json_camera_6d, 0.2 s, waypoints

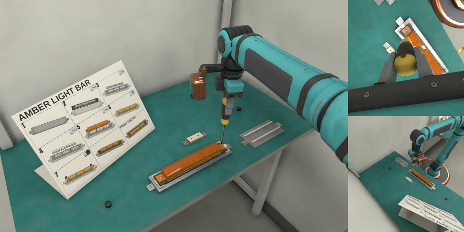R 172 -28 878, 1 78 63, 12 62 -77, 31. Camera 732, -1 -78 -63
{"arm": {"position": [0.172, -0.028, 0.878], "rotation": [0.993, -0.079, 0.085, 0.116, 0.623, -0.774], "gripper": 0.031}}

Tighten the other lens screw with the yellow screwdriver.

{"arm": {"position": [0.171, -0.026, 0.879], "rotation": [0.689, -0.463, 0.557, 0.725, 0.428, -0.540], "gripper": 0.022}}
